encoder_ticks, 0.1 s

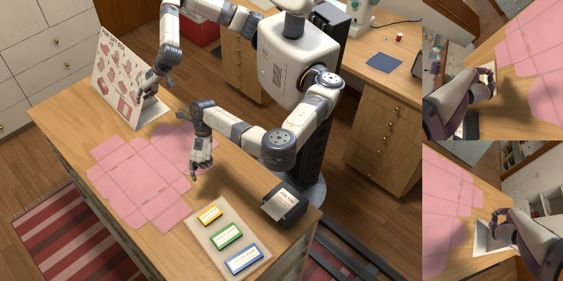R joints 121 39 -116 111 76 -86 82, 544 -213 1050, -13 -21 -97, 95 -31 -7, 0, tips 33 78 94, 29 110 121, 5 40 64, -10 38 59, -22 37 54. L joints 99 30 -102 108 72 -101 107, 506 137 961, -24 8 -97, -81 -57 15, 0, tips 32 -78 95, 29 -110 121, 5 -40 64, -10 -38 59, -22 -37 55. Torso joints 676. Base. Camera 815 915 2092, -26 -59 -77, -88 48 -7
3426,2496,730,3306,2910,1068,2975,0,33,78,94,29,110,121,5,40,64,-10,38,59,-22,37,54,3173,2388,889,3282,2872,900,3270,0,32,-78,95,29,-110,121,5,-40,64,-10,-38,59,-22,-37,55,676,0,0,2048

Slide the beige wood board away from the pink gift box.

3426,2496,730,3306,2910,1068,2976,0,33,78,94,29,110,121,5,40,64,-10,38,59,-22,37,55,3217,2375,828,3276,2892,896,3323,0,32,-78,95,29,-110,121,6,-40,64,-10,-38,59,-22,-37,55,676,0,0,2048
